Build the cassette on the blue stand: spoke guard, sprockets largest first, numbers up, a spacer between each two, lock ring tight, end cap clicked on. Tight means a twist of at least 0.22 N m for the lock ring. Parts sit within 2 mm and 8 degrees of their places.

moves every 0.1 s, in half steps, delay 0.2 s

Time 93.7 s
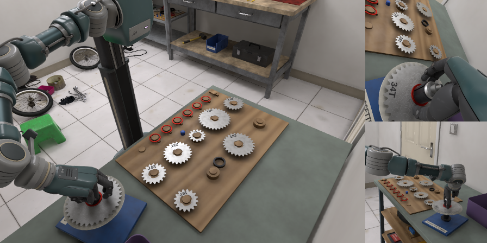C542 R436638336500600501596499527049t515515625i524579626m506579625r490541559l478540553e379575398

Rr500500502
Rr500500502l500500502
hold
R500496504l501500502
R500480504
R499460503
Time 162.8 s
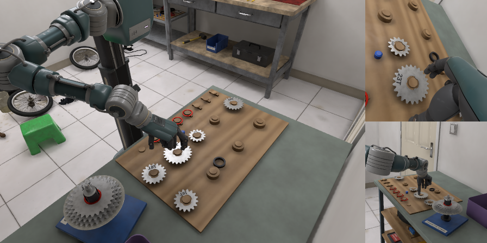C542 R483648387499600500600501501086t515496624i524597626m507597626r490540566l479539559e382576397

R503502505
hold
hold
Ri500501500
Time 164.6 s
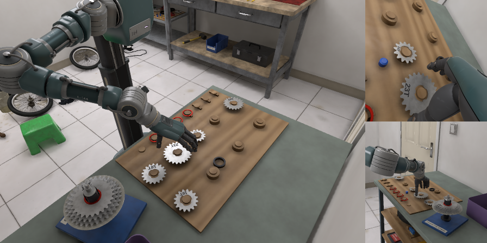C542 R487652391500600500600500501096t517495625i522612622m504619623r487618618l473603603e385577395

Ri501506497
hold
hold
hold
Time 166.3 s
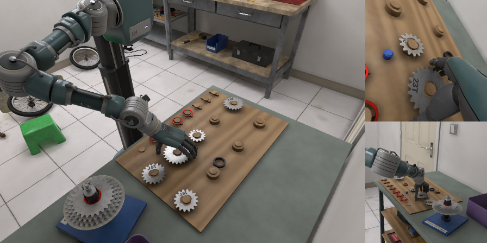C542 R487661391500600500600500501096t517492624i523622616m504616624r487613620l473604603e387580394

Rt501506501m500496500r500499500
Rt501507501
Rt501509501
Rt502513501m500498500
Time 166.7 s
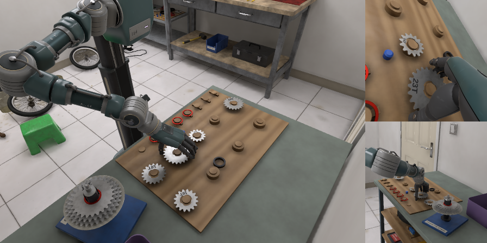C542 R487660391500600500600500501096t517503626i523622616m504611625r487610621l473604603e387580394

Rt502516501m500497501
Rt502517501m501496502
Rm501494502r500499501
Rt501514500m501492502r500497501
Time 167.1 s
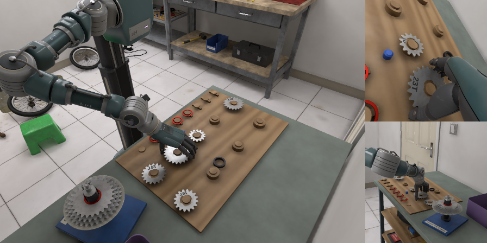C542 R486660391499600500600501501095t519507627i523622616m504612624r487611620l473604603e387580394

Rm501491502r501495502
R500498504r501494502
R496478502499498498500r502493502
R489454496m500491502
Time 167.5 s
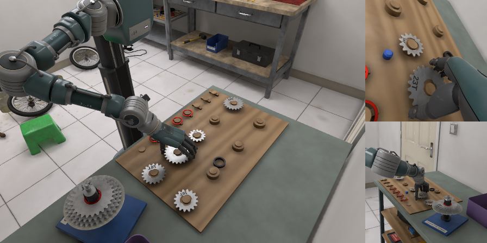C542 R486660391499600500600501502094t520508627i523622616m504613625r487611621l473604603e387580394

R474432477499494498500
R453424458500490500500r502494501
R440424444500488500500
R436430440500486500500
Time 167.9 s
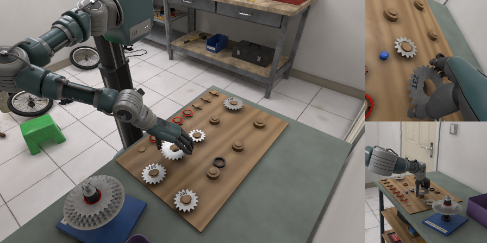C542 R483651387500600500600500505094t522509627i523622616m504612625r487610621l473604603e383577396

R435434438500486500500
R436432435500486500500
R434434436500484500500
R433438434500484500500
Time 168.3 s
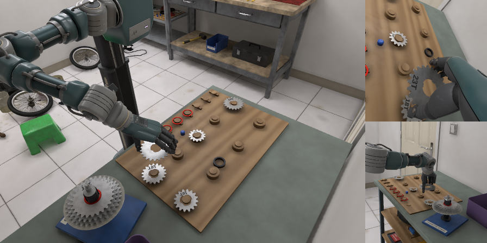C542 R469636374500600500599500514094t522509627i523622616m504612625r487609620l473604603e374572401

R430446432498484501500
R427456431498486501500
R425468427498486501500
R423480424500486500500
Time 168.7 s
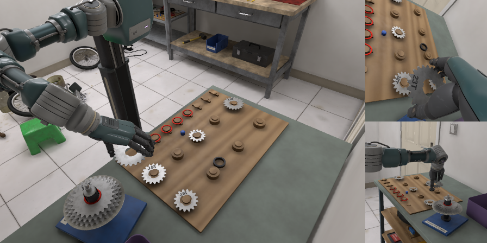C542 R455624359500600499597500525094t522509627i523622616m504612625r487609620l473604603e371570403

R424492425500488500500
R429506430498490501500
R446520448498492501500
R466528470
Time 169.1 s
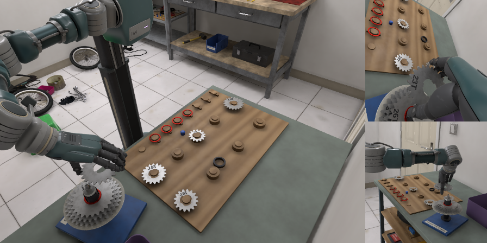C542 R439621343500600500594500534094t522509627i523622616m504612625r487609620l473604603e374571401

R484520490
R496506500
R499498503498500501500
hold
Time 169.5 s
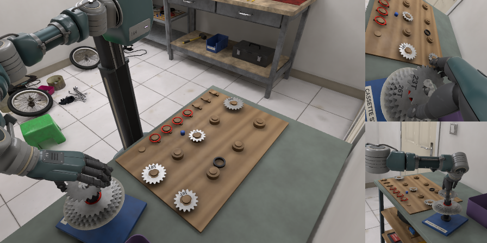C542 R433626336500600500593500536094t522509627i523622616m504612625r487609620l473604603e378572398

R501500502
R501508502496498502500
R503518501495496503500
R501522502495496503500
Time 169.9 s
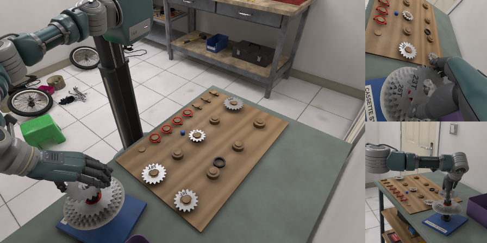C542 R433626336500600499593501536094t522509627i523622616m504612625r487609620l473604603e378572398

R501522502496498500500
R499514503497498499500
hold
hold
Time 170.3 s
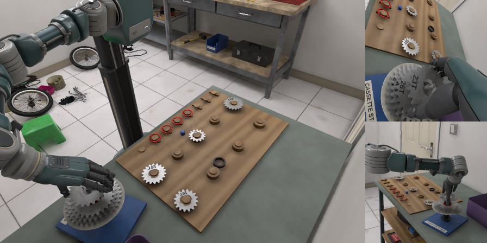C542 R433631335499600495592503539094t522509627i523622616m504612625r487609620l473604603e378573398

hold
R500498504
R500502504500502500500
R498506505
R499508503
R499510503
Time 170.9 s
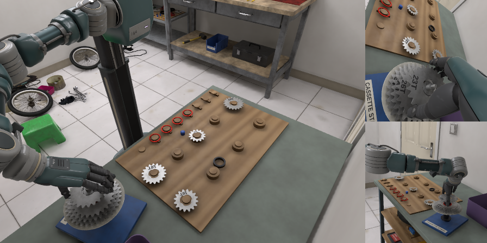C542 R433632336499600495592503539094t522509627i523622616m504612625r487609620l473604603e378573398

R500510504
R500510504
R499508503
R499506503
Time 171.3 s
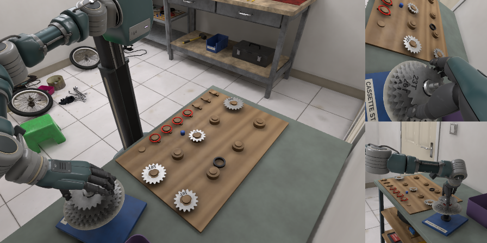C542 R433634336499600496592503539094t522509627i523622616m504612625r487609620l473604603e378573398

R500502504
hold
hold
hold
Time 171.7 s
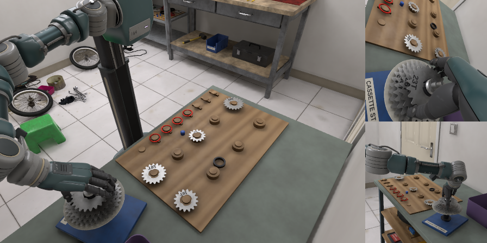C542 R433636336499600495592503539094t522509627i523622616m504612625r487609620l473604603e379574398

Rt496483497i500498501m500508498r499509497l501500500
Rt496484497m500509497l501500500
Rt495484497m500509497r498508497l499500500
Rt499490497r499505498l499500500
Rt501498499m500500501r500501499
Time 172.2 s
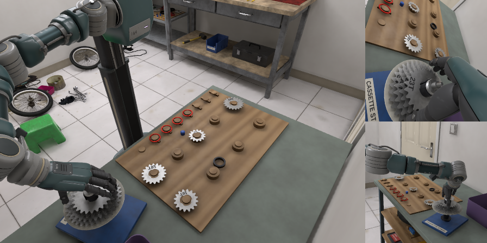C542 R433636336499600495592503539096t518495625i523620617m504619623r487617618l473603603e379574398

Rt502502500r501499500
hold
Rt501502501m500499500l500502499
hold
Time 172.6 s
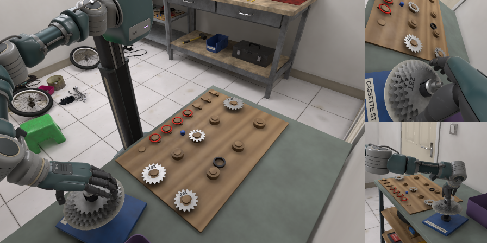C542 R433636336499600495592503539096t519492624i523620617m504621623r486618617l473602604e379574398

Rt500499500
hold
hold
R499482503
R499464503
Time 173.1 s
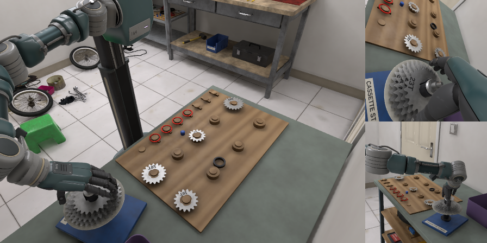C542 R433636336499600495592503539096t519492624i523620617m504620623r487618617l473603603e379574398

R498446505
R498440505
R500442504
R500452504
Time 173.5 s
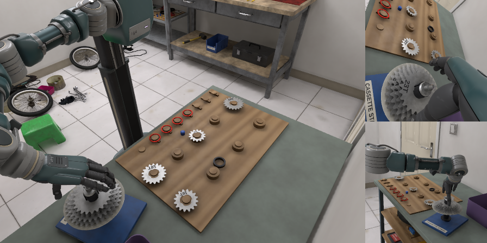C542 R433630336499600495592503539096t519492624i523620617m504620623r487618617l473603603e378573398

R500470504
hold
hold
hold
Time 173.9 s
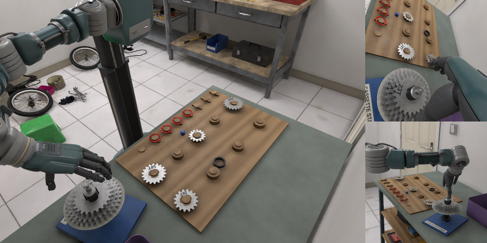C542 R433620336499600495592503538096t519492624i523620617m504620623r487618617l473603603e378572398

R499498503
Rt499499500i500496503m500498501r500491503l500498501
Rt498498500i500491505m501493502r500463503l501480506
Rt497497499i501488506m502489502r502429478l505449498
Rt497497499i501490504m502489501r503436451l507440471
Rr501465452l504461453
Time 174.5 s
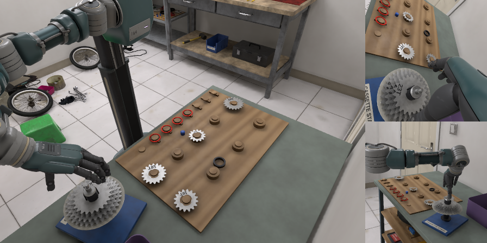C542 R433620335499600495592503538096t518491624i523616620m504617624r487604621l473597606e378572398

Rr501493471l502487463
Rl500500482
Rr500501496
R508498516t499505501i500490501m500493500r500500498l500501497
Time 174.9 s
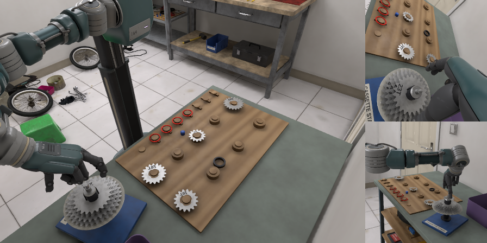C542 R433620335499600495592503538096t516488623i524606624m506607625r490540569l479538563e378572398

R522498541t499511501i500484501m500488500
R536496565t500511501i500485501m500487500
R548496586t500512500i500487500m500487500
R555500596t500512500i500494500m500487500
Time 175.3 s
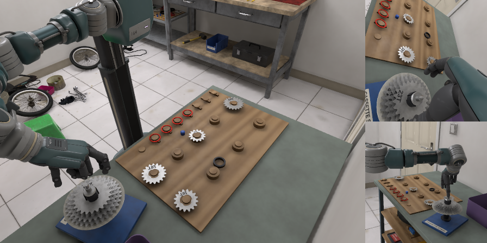C542 R436620340499600495592503538085t515496624i524593625m506597625r490540566l478539559e375571400

R556506599502500499500t500506500i500496500m500495500
R556514598t500506500i500498500m500496500
R557522597502502499500i500497500
R557528595t501513500i499493500m500493500r500500498l501500498
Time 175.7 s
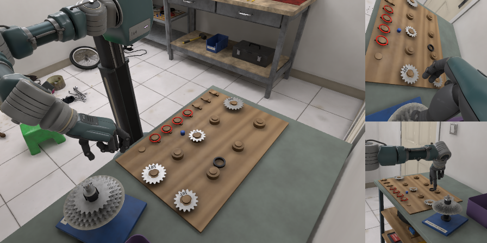C542 R447620360499600495592503539063t515507624i524584625m506585625r490540566l478539559e368568404

R554534594502500499500t500502500i500499500m500499500r501500500l501500500
R554536594502500499500t500499500i500502500r500500501
R554536594502502499500r500500501l500500501
R556534593502502499500
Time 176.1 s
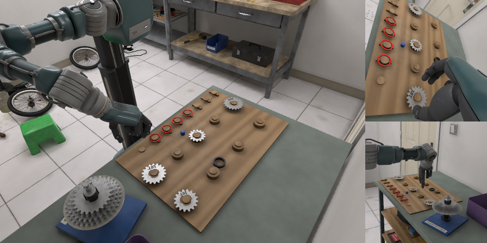C542 R459627379499600496592502538052t515514624i523580625m506581625r490540565l479539559e366567406

R556534593
R556536593502500499500
R554536594
R554536594502502499500
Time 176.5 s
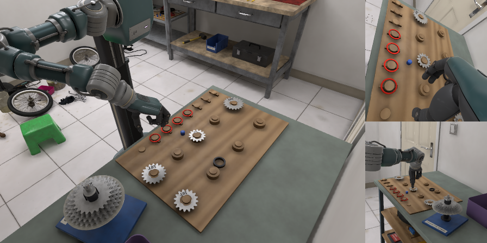C542 R471634398499600497593502537057t515511624i524582625m506583625r490540566l479539559e370569403

R554534594
R554536594e562536472
R556536593502500499500e571534473
R557534592502502499500
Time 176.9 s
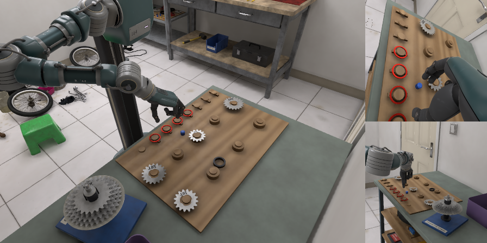C542 R482642418499600499593501537057t515511624i524582625m506583625r490540566l479539559e380576397

R554536594
R547532584
R539524568
R526516545
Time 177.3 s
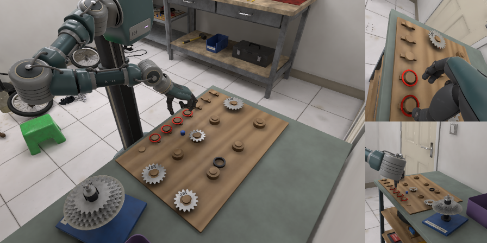C542 R492649435499600500593501536057t515511624i524582625m506583625r490540566l479539559e397585392

R510506522
R501500506
hold
hold
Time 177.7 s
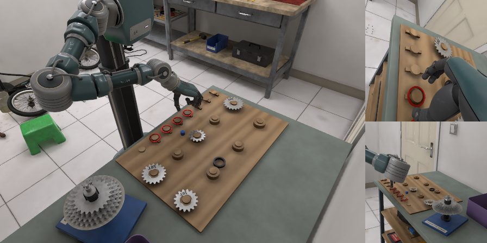C542 R498653445500600500593500536057t515511624i524582625m506583625r490540566l479539559e408592392

R501500502
hold
R501502502
hold
hold
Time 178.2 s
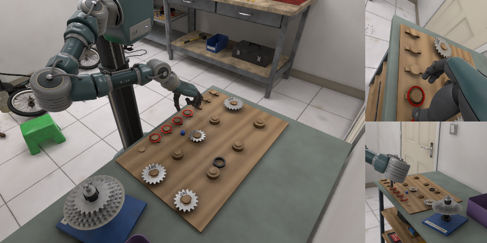C542 R498653444500600500593500536057t515511624i524582625m506583625r490540566l479539559e407592392

hold
R498516501
R496532502
R496536502
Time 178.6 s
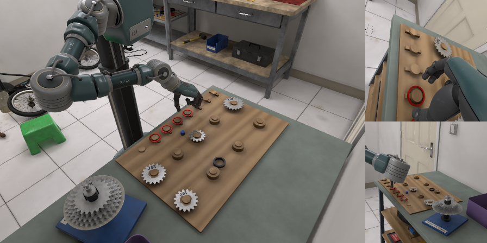C542 R499653444500600500593500536057t515511624i524582625m506583625r490540566l479539559e408592392

R499528503
R501516502
hold
R500500504
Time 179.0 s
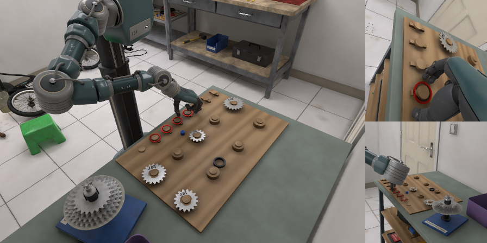C542 R498660444500600500593500536057t515511624i524582625m506583625r490540566l479539559e407594392

hold
Rt500503500i500497500m500498500
Rt500509500i500491500m500492500
Rt500512500i500488500m500488500
Rt500502500i500499500m500499500
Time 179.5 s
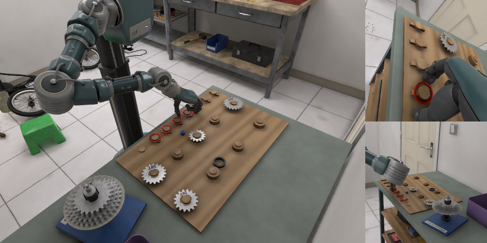C542 R498660444500600500593500536056t515511624i524582625m506583625r490540566l479539559e408595392

Rt500507499i500497500m500498500r500500499l500500499
Rt501512498i499495499m500496499r500500497l501500497
Rt501515497i499492498m500493498
Ri499492498m500493498r500500497l501501497
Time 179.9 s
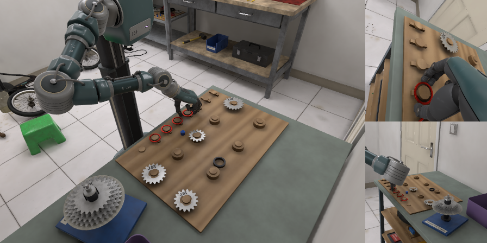C542 R498660444500600500593500536040t515521624i524574625m506575625r490540565l479539559e408595392

Rt501508498i500495499m500495499r500500497
Rr500500497l500500498
Rr500500497l500500498
Rt500509499r500500497l500500498
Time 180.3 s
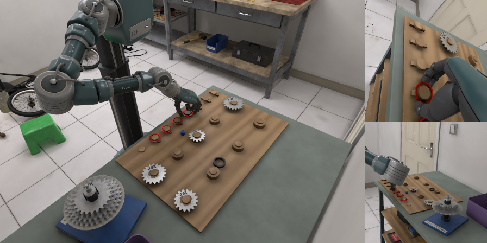C542 R498660444500600500593500536037t515522624i524573625m506574625r490540561l479540555e408595392

hold
Rr500501498l500501498
R499498503500502500500
hold
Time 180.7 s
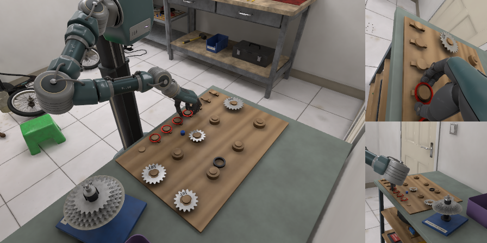C542 R498660444500600500593500536037t515521624i524573625m506574625r490540559l479540553e408595392

Ri499496500r499501499l500501499
hold
hold
R495478498t501509498r500502499
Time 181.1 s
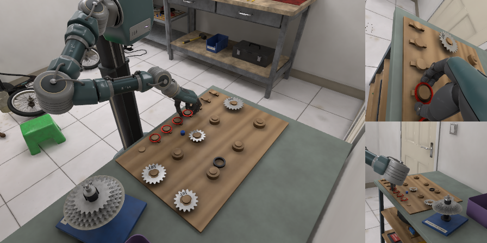C542 R498660444500600500594500535037t515521624i524573625m506574625r490541557l478541551e407595392

R490456489
R476444465
R462446439
R451452421499502498500
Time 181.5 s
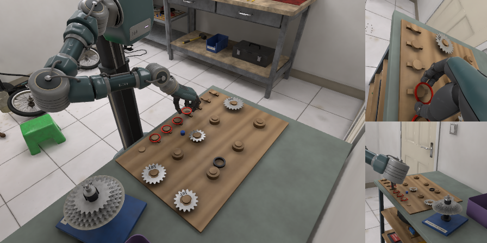C542 R497654442500600500594500535037t515522624i524573625m506574625r490543556l478542551e406592392

R449460416
R450464413500502500500
R450464413
R447464412
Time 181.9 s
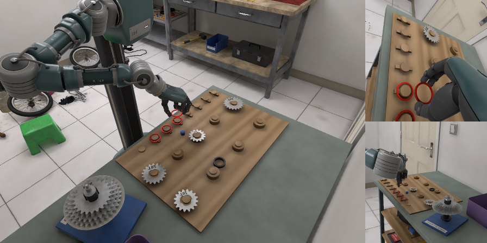C542 R487645425501600499594499534037t515522624i524573625m506574625r490543556l478542551e389581394

R447464412500502500500
R448464414
R448464414498502501500
R448464414498502501500
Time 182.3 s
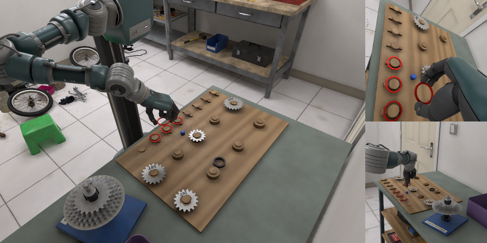C542 R476638406501600500595499533037t515522624i524573625m506574625r490543556l478542551e376573400

R448464414
R448464414500502500500e477496513
R448462414
R450462413497502499500
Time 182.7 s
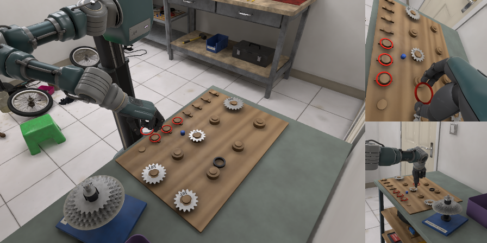C542 R466631389500600499595500532037t515522624i524573625m506574625r490543556l478542551e368568404

R447466412
R447468412498502501500
R447470412
R448474410498502501500t501510498i500494499m500495499
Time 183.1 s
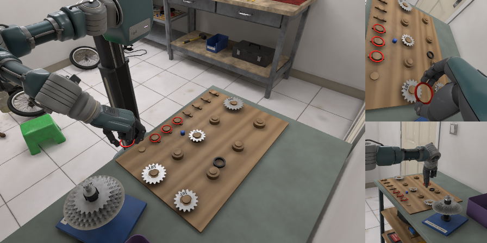C542 R454623368501600498595500530037t515522624i524573625m506574625r490543556l478542551e366568406

R448482410t501512498m500494499
R447494412498502501500t501510498m500495499
R450504420t501512498i499494499m500494499
R464518439498502501500t501513497m500493498
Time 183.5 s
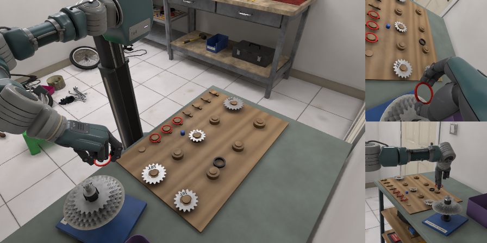C542 R443619348501600498596500529037t515522624i524573625m506574625r490543556l478542551e369569403

R478528464i499493499
R489522485t501511498i499494499m500495498
Rt501508499i499495499m500496499
hold
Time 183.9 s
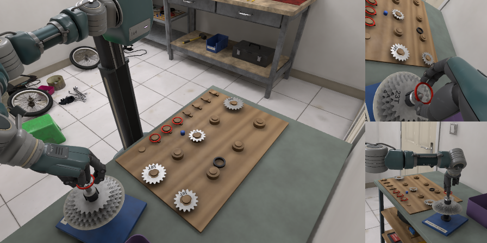C542 R436623336500600498596500528036t515522624i524573625m506574625r490543556l478542551e376571399

Rt501509499i499496499
R502500504
R502508504
R502520504
